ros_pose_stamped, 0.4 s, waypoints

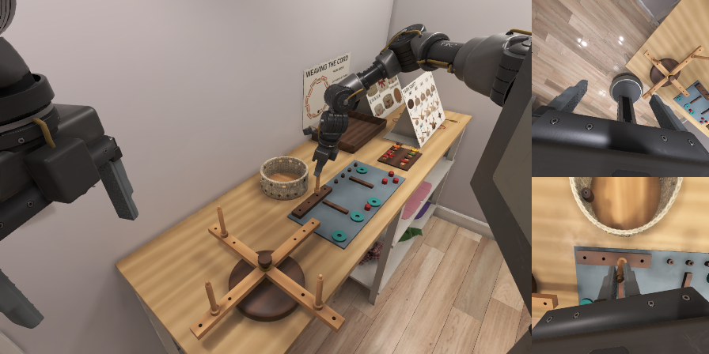R 457 -538 941, 20 -4 -98, -19 -98 0, 13. L 588 235 1352, 0 0 -100, 0 -100 0, 110. Camera 367 357 1552, 25 -78 -58, -96 -28 -5
right_pose: {position: {x: 0.4569, y: -0.5375, z: 0.9406}, orientation: {x: 0.990, y: -0.097, z: 0.103, w: 0.011}}
right_gripper: {position: 0.0130}
left_pose: {position: {x: 0.5880, y: 0.2354, z: 1.3515}, orientation: {x: -1.000, y: 0.000, z: 0.001, w: 0.000}}
left_gripper: {position: 0.1100}

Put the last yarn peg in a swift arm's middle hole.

right_pose: {position: {x: 0.4551, y: -0.4833, z: 1.0009}, orientation: {x: 0.990, y: -0.097, z: 0.102, w: 0.010}}
right_gripper: {position: 0.0000}
left_pose: {position: {x: 0.5874, y: 0.2357, z: 1.3517}, orientation: {x: -1.000, y: 0.000, z: 0.000, w: 0.000}}
